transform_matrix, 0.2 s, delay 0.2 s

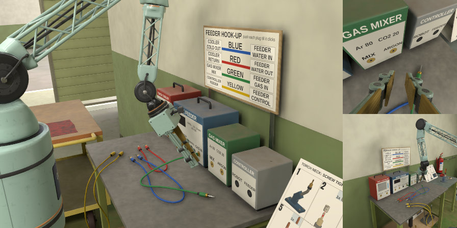R 663 38 126, 43 -29 -86, -58 -81 -2, 28. Camera 117 -1075 726, 37 88 -31, 92 -40 -5
matrix: 0.691 -0.580 0.432 0.663 -0.505 -0.814 -0.285 0.038 0.517 -0.021 -0.856 0.126; gripper: 0.028

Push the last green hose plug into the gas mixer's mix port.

matrix: 0.542 -0.761 0.357 0.648 -0.635 -0.649 -0.419 -0.027 0.550 0.001 -0.835 0.098
